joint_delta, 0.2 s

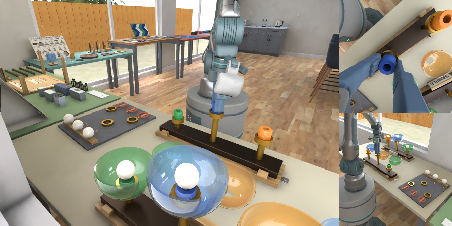R joints -52 9 122 0 49 81, 284 328 193, 0 0 -100, 48 88 0, 36. Torso joints 119. Base. Camera 737 805 484, -43 -79 -44, -88 47 1

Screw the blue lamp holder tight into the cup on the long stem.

R509497502495497756492 B500500500
